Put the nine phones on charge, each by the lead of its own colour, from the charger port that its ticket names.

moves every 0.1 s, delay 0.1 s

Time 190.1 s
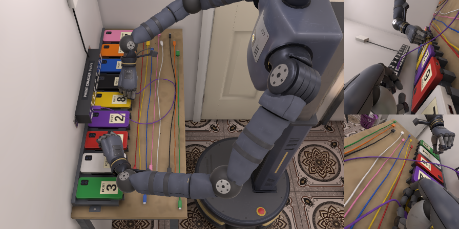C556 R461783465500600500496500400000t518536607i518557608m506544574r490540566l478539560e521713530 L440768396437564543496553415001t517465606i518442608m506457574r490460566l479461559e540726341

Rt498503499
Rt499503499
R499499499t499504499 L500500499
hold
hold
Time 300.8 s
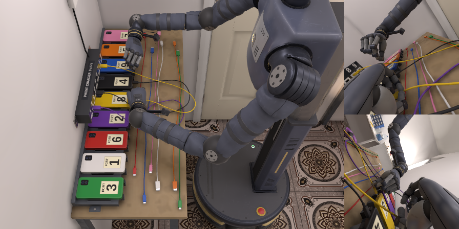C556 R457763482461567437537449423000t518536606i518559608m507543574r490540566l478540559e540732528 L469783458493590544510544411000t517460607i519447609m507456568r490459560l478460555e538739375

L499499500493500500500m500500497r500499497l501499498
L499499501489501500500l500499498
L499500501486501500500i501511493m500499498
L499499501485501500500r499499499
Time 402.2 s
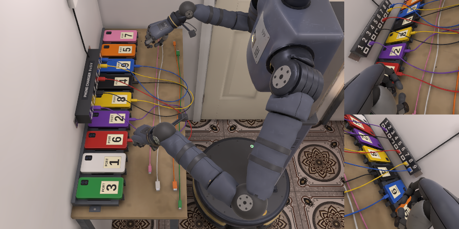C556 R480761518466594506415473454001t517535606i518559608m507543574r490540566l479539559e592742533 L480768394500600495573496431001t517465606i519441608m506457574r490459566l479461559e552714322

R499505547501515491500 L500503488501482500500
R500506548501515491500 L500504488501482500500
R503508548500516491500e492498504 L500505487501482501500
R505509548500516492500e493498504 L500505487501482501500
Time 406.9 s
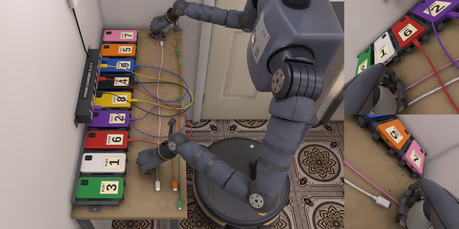C556 R484790562500599516400500501000t517541606i519554607m507543568r490540560l479540554e585742535 L480790385500600500600500502000t518458606i519446607m507456567r490460560l479460554e566731332

R501487499t503517489i504485490m500500497r500501498l500501498 L500487500t502484489i503516490m500500497r500499497l500499498
R501487499t502513492i502488493m500500497r500501498l500501498 L500488500t501488492i502512493m500500497l500499498
R500491500t502510494i502491495m500501498 L500491500t501491494i502510495m500499498r500499498l500499498
R500496500r499501499l500501499
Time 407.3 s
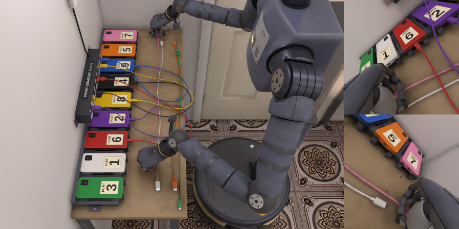C556 R485785562500599516400500501000t517541606i519553607m507543564r491541557l479541552e585741536 L481786385500600500600500502000t518459606i519447608m507456564r490459557l478459552e565730331

Rt501510494m500502499 Lt501490494r499499499
Rr499502499 L500500500
R500500500 Lr500499500
R500499499 L500499499r500499500
R501497495501500500500m500500501 L501497495499499500500
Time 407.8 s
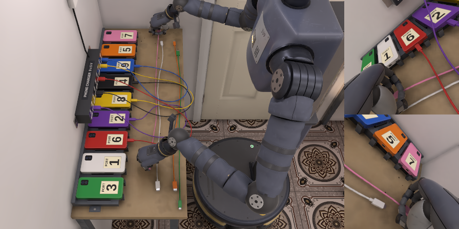C556 R485784562500599516400500501000t517541607i519554608m507546562r490543556l478542551e585741537 L481784386500600500600500502000t518459607i519447608m507455562r490457556l478458550e565730331

R502495490502500500500 L503494490497498500500
R506491483504499500500 L507491483495497500500
R511488477506499500500e512506486 L512488477494497501500
R521489477505499500500 L523489476495497501500e515483480
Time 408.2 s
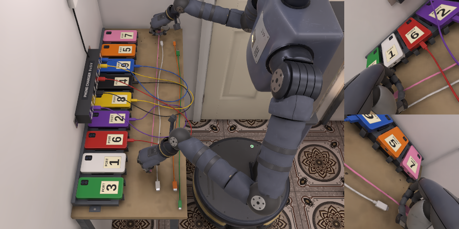C556 R486782557500598519400500500000t517541607i519554608m507545563r490543556l478542551e587742535 L482782381500600495600500505000t518459607i519447608m507455562r490457556l478458550e566728329

R532492479503500500500 L534492479496498500500
R541495483502500500500t502511493i502490494 L543495483498499500500
R547497486t502513491i502488492 L550497485
R549498487500499499500t503515490i503486491 L552498486500499500500t501488493i502510494
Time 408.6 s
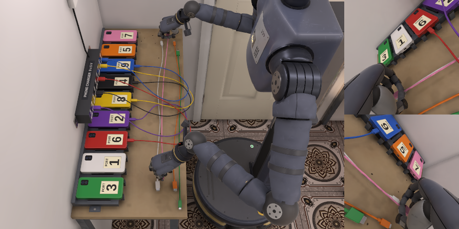C556 R499778548500597525400500500000t517541607i519554608m507545563r490543556l478542551e601742528 L496778372499599490600502508000t518459607i519447608m507455562r490457556l478458550e576719319

R549498488t503517488i503484489 L552498486t502486491i503512492
R549499488500499500500t503519487i503483488 L552499486t502484490i503514491e520457478
R549499488500499500500t503521485i504481486 L552499486t503483488i504516489e512453480
R549499487 L552499487t503481486i504518487
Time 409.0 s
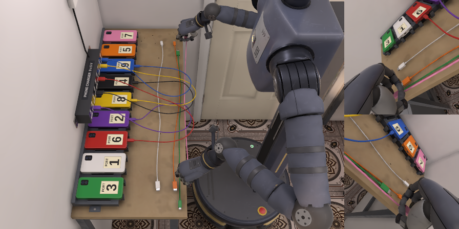C556 R520777542500597525400500498000t518541607i519553608m507546563r490543556l478542551e623735522 L519777365499599490600502509000t518459607i519447608m507455562r490457556l478458550e588703309

R547499488500499500500e546463487 L550499487t503479484i504519485
R540499488500498500500t503517488i504484489m500500499e539461496 L544498489
R529497490t502513492i502488493r500501499l500501499e527468497 L532496490500501499500t502483488i503516489
R505493493499498499500t502510494i502491495e507491501 L507492493t501487491i502512492m500499499r500499499l500499499
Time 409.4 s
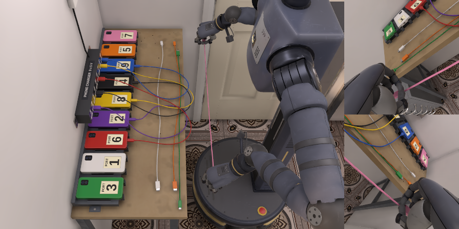C556 R540776537499597526400500496000t517541607i519553608m507546563r490543556l478542551e643720516 L540776360499599490600502509000t518459607i519447608m507455562r490457556l478458550e588684303

R481489495499498499500e486513511 L482489496500501499500t501490493i502510494l500499500
R462487497500497500500l500499501e468528521 L463487498500503499500
R452487499500496500500r500500501e456533528 L452487500499505500500
R448490498500493499500m500500501e448530533 L448490501499507500500m500500501r500501500
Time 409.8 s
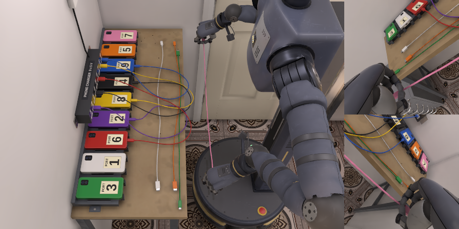C556 R535772534498597525400500493000t517541607i519553608m507545562r490543555l478543550e639723520 L536772358499600490600501506000t518459607i519447608m507454562r490456555l478457550e582676302

R448494496500489499500l501500500e446523534 L448493501500510500500l501501500
R451496494500486500500t502512492i502489493 L450496502501513500500t502487492i503511493
R454497492499485501500t502514491i503488492 L454499504501515500500t502485490i503513491
R462498489499484501500t503516489i503486490 L461498506500517501500t502483489i503515490
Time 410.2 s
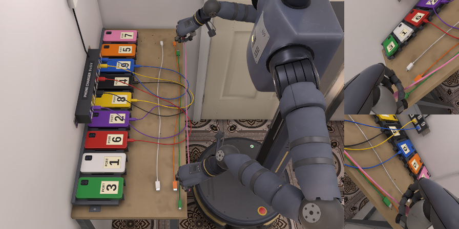C556 R512769533495597525403501478000t518541607i519553608m507545563r490543556l478542551e616733535 L513769358498599490600501491000t518459607i519447608m507454562r490457555l478458550e583685303

R470497488500482500500t503518488i503484489 L470497509500518501500t503481487i504517488
R476497487500482500500t503519486i504482487 L476497510500518501500t503480485i504518486
R480496485499482501500t504521484i505481486 L479496511500519500500t503479484i504519485
R481495483499481501500 L481495513500519500500t503483488i504516489
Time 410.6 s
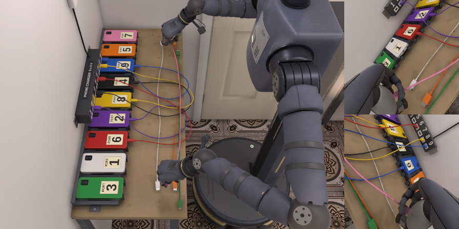C556 R498768528489597523412501453000t517541607i519553608m507546563r490543556l478542551e600732546 L498768362495599491594501465000t518459607i519447608m507454562r490457555l478458550e579693305

R481493481500481500500 L481494515500518500500t502485490i503514491
R481492479500482500500t503519486i504483487e470497508 L481492517500518500500
R481490477499482500500i504483488e469499504 L482490519500519500500t501488493i502511494m500500499
R482489475499481500500 L482489519500519500500t501490493i502510494
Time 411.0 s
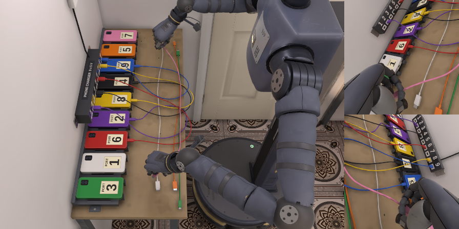C556 R489765519483597519428501431000t517541607i519553608m507545563r490543556l478542551e587730552 L490765369493599493581501441000t518459607i519447608m507454562r490457555l478458550e571697308

R482489475500482500500t503518488i504484489 L481489520500519501500
R479490473500483500500t503519486i504482487 L478490523501518500500t501489493m500500501
R475492471499483501500t504521484i505481486 L475491525501518500500
R470495468499483501500 L469493529501517500500
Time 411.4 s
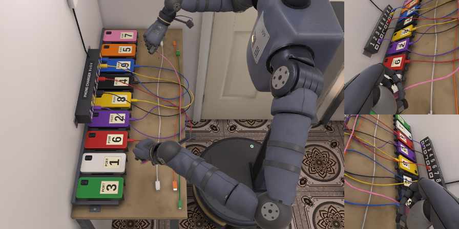C556 R480761508479597513450501413000t517541607i519553608m507545563r490543556l478542551e571729552 L481760378491600495561501421000t518459607i520447608m507454562r490457555l478458550e560703312

R467497465500484501500 L465494532501517500500t501487491i502512492
R464498463500485501500 L463494533501517500500t501485490i502514491l500500501
R464499462500486501500 L462493533501516500500t502483488i503515489
R464499462500486501500 L462494533501516500500t503481487i504517488
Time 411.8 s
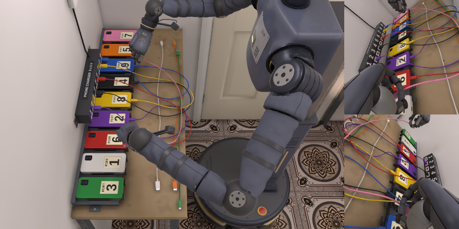C556 R466759493476597508473501404000t517541607i519553608m507545563r490543556l478542551e551730543 L466757392491600499538502407000t518459607i519447608m507454563r490457555l478458550e542710325

R465499466500486501500 L464495531501515500500t503480485i504519486
R467500474499488501500 L469497524501513500500t504479484i505520485
R471502482499491501500 L475500516501510500500
R475503491500494501500 L481502508501507500500t503479484
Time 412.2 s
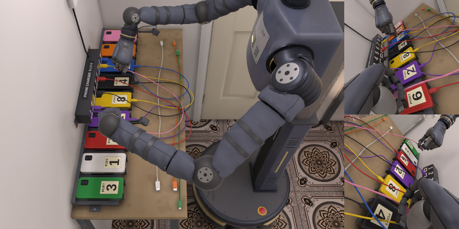C556 R450759478474596502493500400000t517541607i519553608m507545563r490543556l478542551e532726530 L450755405492600503516504401000t518459607i519447608m507454563r490457555l478458551e524711343

R479504497500496501500 L486503502500504500500
R485503500500498501500t503520486i504482487 L490502500500502500500t503480486i504518487
R491502500500499501500t502516489i503486490m500500499r500500499 L494502500500502501500t502484489i503514490m500500499r500499500l500499499
R496501500t502511493i502490494 L497500499t501489493i502511494r500499499
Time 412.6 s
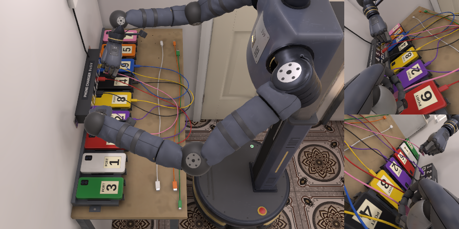C556 R440761475473596500500500400000t517541607i519553608m507545563r490543556l478542551e524722523 L443757407493600504508505400000t518459607i519447608m507454563r490457555l478458551e518709351

R499500500 Li502510494
Lr499500500
Rt501511493 Ll501501501
Lm500500501
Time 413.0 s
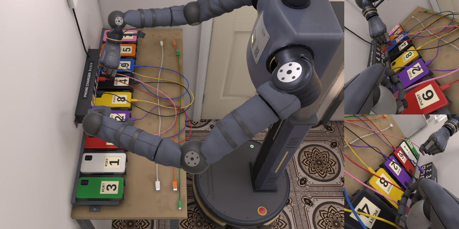C556 R439761475472596500501500400000t518541607i520553608m507545562r490543555l478542550e523721522 L443757407492600504507505400000t518459607i519447608m507454562r490456555l478457550e517709352

Rm500500501
R498499500
R497499500
R495499500500501500500 L500500500
